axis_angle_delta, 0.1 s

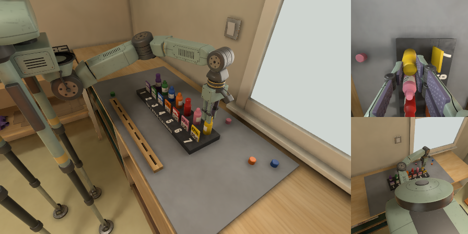R 687 -382 134, 0 0 -100, -100 0 0, 25. Base. Camera 242 -784 606, 43 64 -64, 84 -54 2

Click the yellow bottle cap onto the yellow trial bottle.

position: 0.0 0.0 -1.1; rotation: 0.52 0.84 0.19 0.1; gripper: 1.5
base: 0.0 0.0 0.0
